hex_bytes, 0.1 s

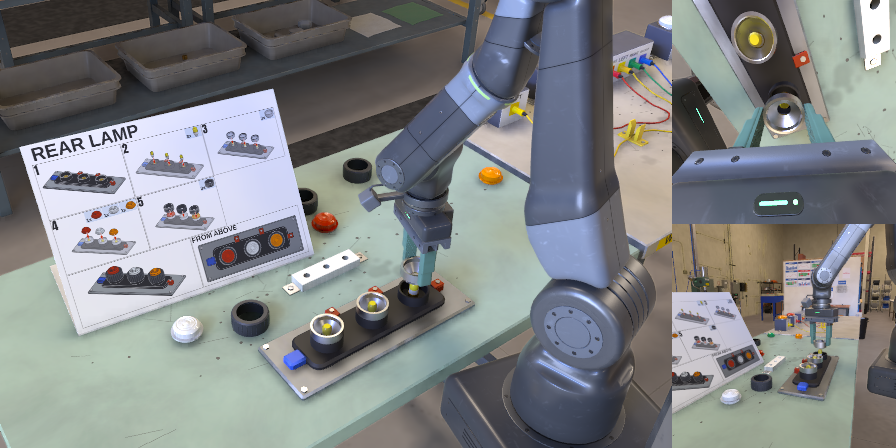R 148 753 900, 1 100 0, -32 0 95, 49. Base. Camera 1700, 1 60 80, 100 -2 0

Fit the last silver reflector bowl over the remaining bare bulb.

8008008008008008009C4800800800
